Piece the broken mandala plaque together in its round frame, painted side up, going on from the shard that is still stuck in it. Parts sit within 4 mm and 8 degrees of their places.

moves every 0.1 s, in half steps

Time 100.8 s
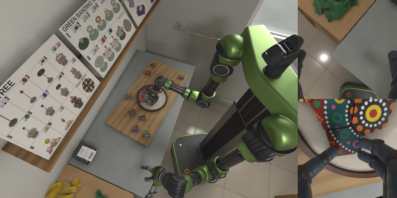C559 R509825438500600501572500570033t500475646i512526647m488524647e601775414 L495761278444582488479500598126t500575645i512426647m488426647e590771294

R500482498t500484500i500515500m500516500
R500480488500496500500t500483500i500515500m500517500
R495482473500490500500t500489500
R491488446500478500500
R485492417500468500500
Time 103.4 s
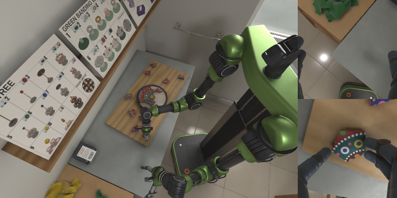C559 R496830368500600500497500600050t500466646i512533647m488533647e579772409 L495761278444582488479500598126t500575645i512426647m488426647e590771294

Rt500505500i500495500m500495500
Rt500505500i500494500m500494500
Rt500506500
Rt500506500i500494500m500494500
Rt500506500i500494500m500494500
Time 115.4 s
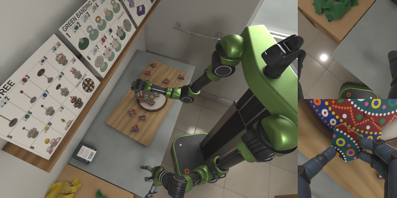C559 R480821453500600500548500412035t500474645i512527646m488525646e570770421 L495761278444582488479500598126t500575645i512426647m488426647e590771294

R630500477
R628500476500504500500
R630502475500504498500
R626502476500506498500
R611502480
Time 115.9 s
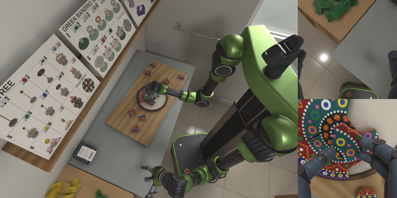C559 R508821449500600500545500411035t500474645i512527646m488525646e597775415 L495761278444582488479500598126t500575645i512426647m488426647e590771294

R593504484498504500500
R566504488
R543504492
R521500497500502498500
hold
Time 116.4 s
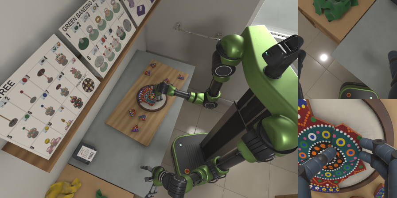C559 R519822447500600499543499410035t500474645i512527646m488525646e611774412 L495761278444582488479500598126t500575645i512426647m488426647e590771294

R502498500
hold
hold
R504504501
R504508501
R504514501
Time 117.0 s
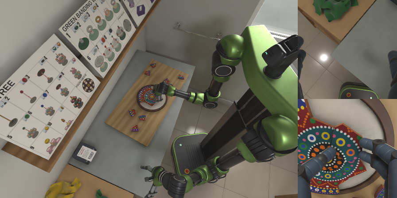C559 R519823447501600500543499410035t500474645i512527646m488525646e611774412 L495761278444582488479500598126t500575645i512426647m488426647e590771294

R502514500
R500514500
R498510502
R496506501
R496504501500500502500
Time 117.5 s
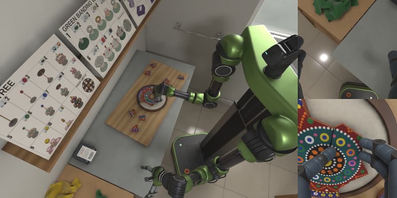C559 R519825447501600500543499410035t500474645i512527646m488525646e610774412 L495761278444582488479500598126t500575645i512426647m488426647e590771294

hold
R500502502
hold
R502500500
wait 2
R502496500t500505499i500496499m500496499
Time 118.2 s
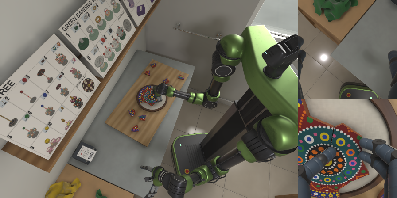C559 R518826447500600499543500410035t500474645i512527646m488525646e610774412 L495761278444582488479500598126t500575645i512426647m488426647e590771294

R502492500t500498500i500502500m500503500
R502488500t500490500i500509500m500510500
R500482498t500487500i500512500m500513500
R495480491
R486482480500498500500
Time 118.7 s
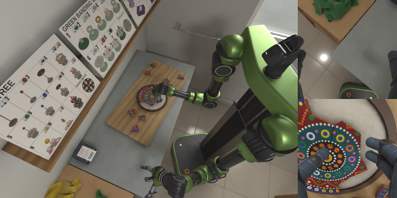C559 R518823447500600499543500410056t500463645i512536646m488536646e610774413 L495761278444582488479500598126t500575645i512426647m488426647e590771294

R473488458500496500500
R458494436500494500500
R437496407500492500500
R422498385500492500500
R414498372
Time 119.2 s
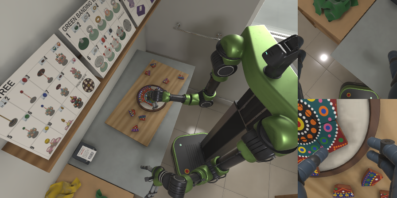C559 R506822428500600500548500412060t500461645i512538646m488538646e602775415 L495761278444582488479500598126t500575645i512426647m488426647e590771294

R410498367498496500500
R410498367
R410498367498500500500
R410500367498504500500
R412504370498506502500
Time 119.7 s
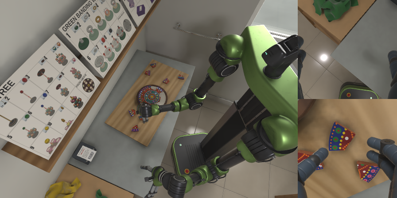C559 R486822399501600500547500412060t500461645i512538646m488538646e580772409 L495761278444582488479500598126t500575645i512426647m488426647e590771294

R422506385498506502500
R437510407498506502500
R456508436498506500500
R473508458
R486504480
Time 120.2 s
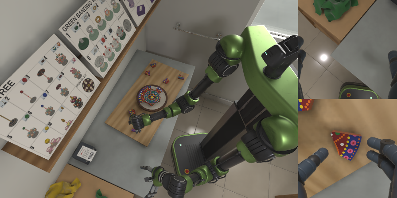C559 R475824381501600500544499410060t500461645i512538646m488538646e563766399 L495761278444582488479500598126t500575645i512426647m488426647e590771294

hold
R500498500500500502500
hold
hold
R502512502t500504500i500496500m500496500
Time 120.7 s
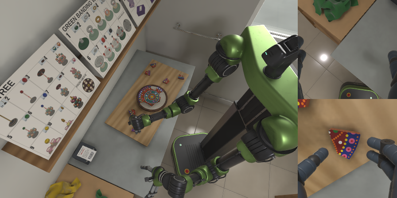C559 R475824381500600500544500410060t500461645i512538646m488538646e562765398 L495761278444582488479500598126t500575645i512426647m488426647e590771294

R502524502t500505500i500495500m500495500
R503528504
R502522502t500505500i500495500m500495500
R502512502t500505500i500495500m500495500
R502506502m500495500
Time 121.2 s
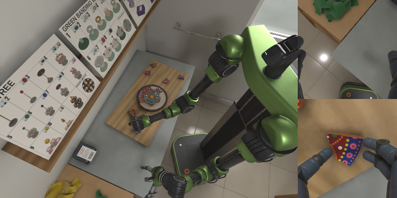C559 R475829381500600500544500410045t500468645i512531646m488531647e562765399 L495761278444582488479500598126t500575645i512426647m488426647e590771294

Rt500504500i500496500m500495500
Rt500504500i500496500m500495500
Rt500504500i500496500m500495500
Rt500504500i500496500m500495500
Rt500504500i500496500m500495500
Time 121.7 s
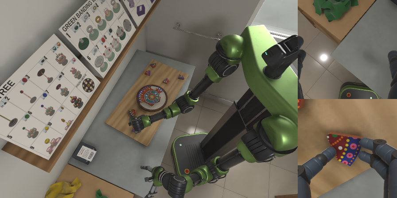C559 R475829381500600499544500410034t500474645i512527646m488524646e562765399 L495761278444582488479500598126t500575645i512426647m488426647e590771294

Rt500504500i500496500m500495500
R502500500t500504500i500495500m500495500
Rt500501500i500501500m500495500
Ri500499500m500499500
Rt500504499i500496499m500497499
Rt500508498i500494499m500495498
Rt500509497i500493498m500493497
R502494502
R502484502
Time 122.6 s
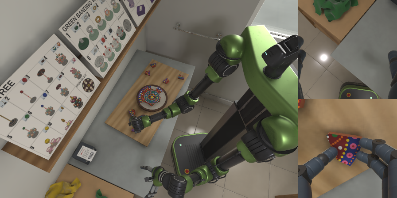C559 R475829381500600500544500410031t500476645i512527647m488521647e562765399 L495761278444582488479500598126t500575645i512426647m488426647e590771294

R502474502m500493498
R502466502
R509464507
R516464514500498500500
R530472532500494500500
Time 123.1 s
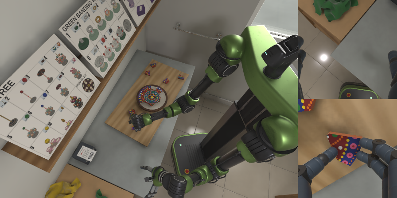C559 R476823382500600499544500410031t500476645i512527647m488521647e564766399 L495761278444582488479500598126t500575645i512426647m488426647e590771294

R542482548500490500500
R562490569500486500500
R576496584500484500500
R585498594500484500500
R586500598500484500500
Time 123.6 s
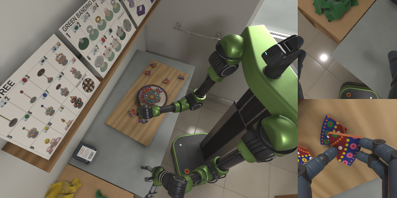C559 R490821399500600499554499416031t500476645i512527647m488521647e580772408 L495761278444582488479500598126t500575645i512426647m488426647e590771294

R586500598500486500500
R588500598502488500500
R588500596502490500500
R587500594502492498500
R576502583
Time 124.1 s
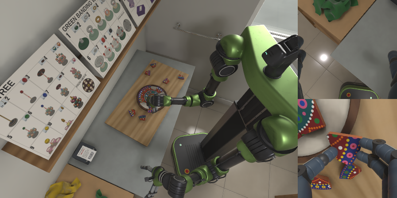C559 R508821421500600499561499420031t500476645i512527647m488521647e603775415 L495761278444582488479500598126t500575645i512426647m488426647e590771294

R562502569500498500500
R544502548500498500500
R528502532
R516500516
hold
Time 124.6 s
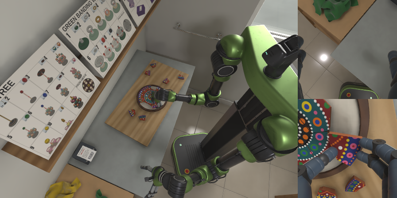C559 R516821430500600499561499421031t500476645i512527647m488521647e612774414 L495761278444582488479500598126t500575645i512426647m488426647e590771294

hold
hold
R500504500
R500510500
R500514500
R500514500
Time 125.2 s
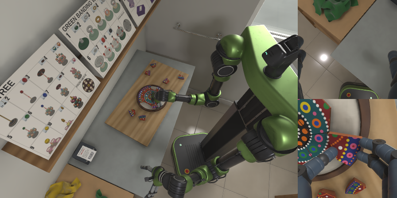C559 R515823430501600499561499421031t500476645i512527647m488521647e612774414 L495761278444582488479500598126t500575645i512426647m488426647e590771294

R500510502
R500506502
R499502504
hold
R502502502
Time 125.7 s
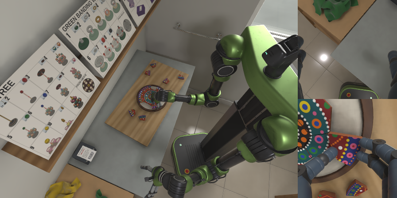C559 R515824430500600499561499421031t500476645i512527647m488521647e612774414 L495761278444582488479500598126t500575645i512426647m488426647e590771294

hold
R502506500
R502506500
hold
hold
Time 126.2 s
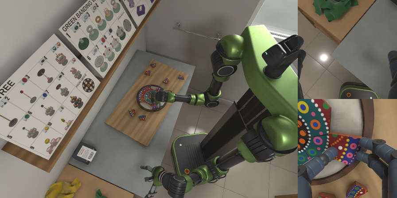C559 R515826430500600499561499421031t500476645i512527647m488521647e612774414 L495761278444582488479500598126t500575645i512426647m488426647e590771294

hold
R502496500t500508498m500493498
R502494500t500504499i500496499m500498499
R502488500t500495500i500502500m500506500
R500484500t500490500i500506500m500512500
R493480493500506500500t500489500i500508500m500512500
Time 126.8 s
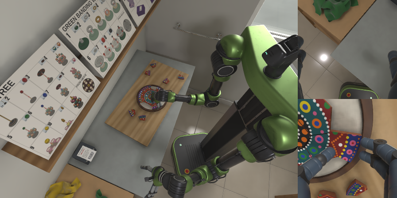C559 R515824430500600499561499421042t500470645i512530647m488528647e612774414 L495761278444582488479500598126t500575645i512426647m488426647e590771294

R482482484500514500500i500506500
R462486467500530500500i500503500
R442492450500546500500
R415500426500566500500
R397504410500582500500t500500501
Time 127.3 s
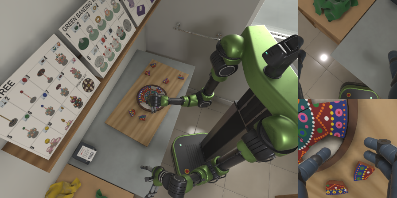C559 R503822420500600499534499406051t500465645i512534647m488533647e598775414 L495761278444582488479500598126t500575645i512426647m488426647e590771294

R398508412500582500500
R415508424500572500500
R442508446500552500500
R464506465500534500500
R482504484500518500500
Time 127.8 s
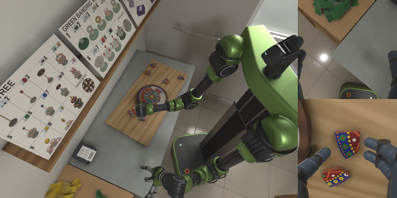C559 R488824406500600500490500401051t500465646i512534647m488533647e572770408 L495761278444582488479500598126t500575645i512426647m488426647e590771294

hold
hold
hold
R502512502498502500500t500505500i500496500m500496500
R504524502i500495500m500495500
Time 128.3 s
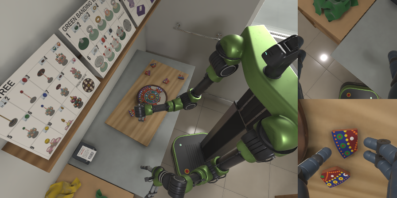C559 R488826405500600499488500401048t500467646i512532647m488532647e570769407 L495761278444582488479500598126t500575645i512426647m488426647e590771294

R503528504t500506500i500495500m500495500
R504522502t500506500i500495500m500495500
R504512502t500506500i500495500m500495500
R504506501t500506500i500495500m500495500
Rt500506500i500495500m500495500
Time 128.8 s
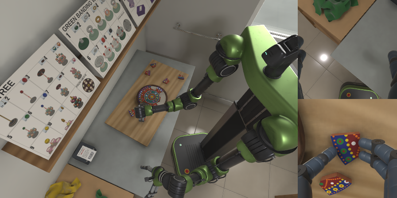C559 R488830406500600499487499401033t500475646i512526647m488525647e570769408 L495761278444582488479500598126t500575645i512426647m488426647e590771294

Rt500506500i500495500m500495500
Rt500506499i500495500m500495500
Rt500507499i500495500m500495500
Rt500506500i500499500m500499500
Rt500503499i500498499m500498499
Rt500506497i500495498m500495498
Rt500509496i500492497m500492497
Rm500492498
Ri500492498
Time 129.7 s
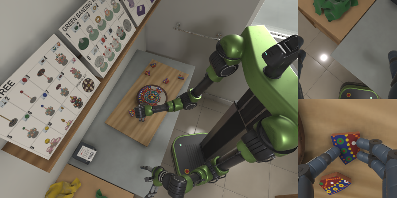C559 R488829406500600499487499401025t500480645i512522647m488522647e570769408 L495761278444582488479500598126t500575645i512426647m488426647e590771294

hold
R502500502
R502494502
R502486502
R502474500
R502466502
R505462509
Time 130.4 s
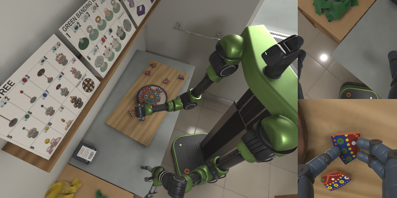C559 R488826406500600499487499401025t500480645i512522647m488522647e570770408 L495761278444582488479500598126t500575645i512426647m488426647e590771294

R509464521500502500500
R517472541500504500500
R524482562500508500500
R535492589500510500500
R542496610500514500500
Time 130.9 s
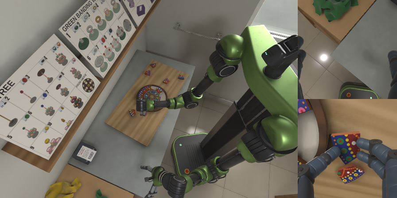C559 R491821416500600499483499401025t500480645i512522647m488522647e574771411 L495761278444582488479500598126t500575645i512426647m488426647e590771294

R546498625500516500500
R548498627502516500500
R548500627502516500500
R548498627502518500500
R550500628502518500500
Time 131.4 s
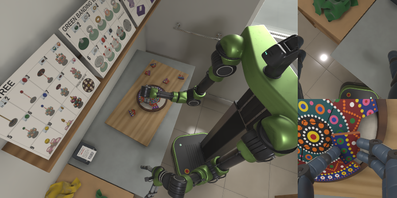C559 R501821443500600499472499404025t500480645i512522647m488522647e581773417 L495761278444582488479500598126t500575645i512426647m488426647e590771294

R550498628502518500500
R548500627502518500500
R548500623502516500500
R542502610502514500500
R535502589502512500500
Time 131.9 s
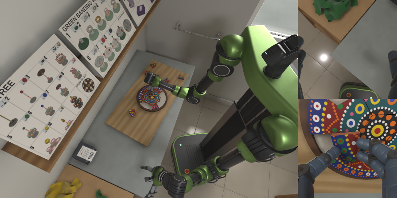C559 R510821471499600499460499409025t500480645i512522647m488522647e583773422 L495761278444582488479500598126t500575645i512426647m488426647e590771294

R524502564
R515500540
R510500519500502500500
hold
hold
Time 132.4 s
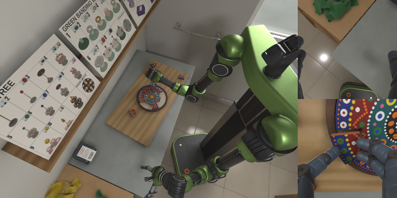C559 R513822480499600499456499410025t500480645i512522647m488522647e582773424 L495761278444582488479500598126t500575645i512426647m488426647e590771294

R502498500
R502498500502500500500
hold
hold
R502502498
R502508498
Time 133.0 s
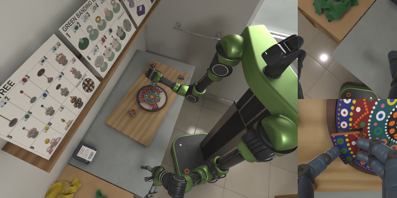C559 R513822480499600500456499410025t500480645i512522647m488522647e582773424 L495761278444582488479500598126t500575645i512426647m488426647e590771294

R502512498
R502512498
R501510494
R501506490
R502504488
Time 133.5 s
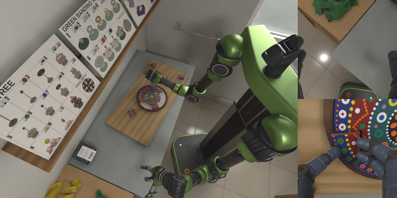C559 R513824479499600500456499410025t500480645i512522647m488522647e583773424 L495761278444582488479500598126t500575645i512426647m488426647e590771294

R501500490
R501500494
R501502496
R502504498
R502506498
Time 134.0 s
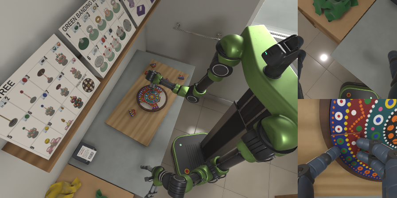C559 R513825478499600500456499410025t500480645i512522647m488522647e583773423 L495761278444582488479500598126t500575645i512426647m488426647e590771294

Rt500508497i500493498m500493498
Rt500507498i500494499m500495499
hold
Rm500495498
hold
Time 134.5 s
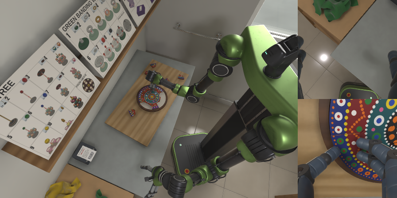C559 R513826478499600500456499410025t500480646i512522647m488522647e583773423 L495761278444582488479500598126t500575645i512426647m488426647e590771294

Ri500495498
Rt500501499i500499499m500499499
R502494500t500492500i500507500m500507500
R502488500t500485500i500512500m500512500
R502480502t500485500i500512500m500512500
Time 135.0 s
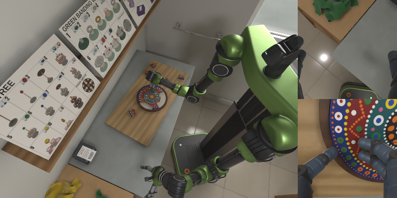C559 R513825478499600500456499410036t500473646i512527647m488527647e583773423 L495761278444582488479500598126t500575645i512426647m488426647e590771294

R503480510500496500500
R503482527500492498500
R503488553500484498500t500499500
R503492583500474500500
R505496618500462500500
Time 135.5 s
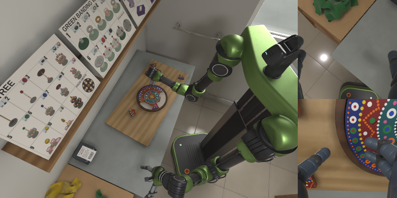C559 R513822484500600500462500408053t500464645i512535647m488534646e581772426 L495761278444582488479500598126t500575645i512426647m488426647e590771294

R505498646500450500500
R505498664500444500500
R506498670502438502500
R506500672502436502500
R507504666502436502500
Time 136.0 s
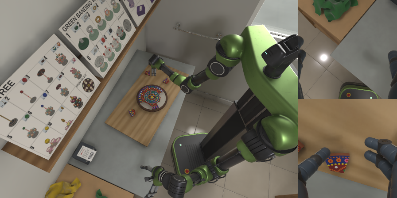C559 R513822520501600498505498400053t500464645i512535647m488534646e574767442 L495761279444582488479500598126t500575645i512426647m488426647e590771294

R507506648504442502500
R506508622504452502500
R505508585504466502500
R503506555502478502500
R503504525502488502500
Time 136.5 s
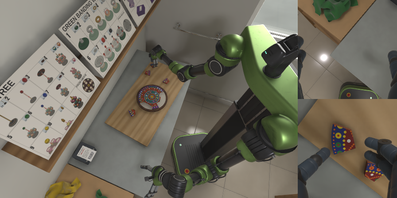C559 R513824545501600499537499407053t500464645i512535647m488534646e569757459 L495760279444582488479500598126t500575645i512426647m488426647e590771294

hold
hold
hold
hold
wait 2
R501498496
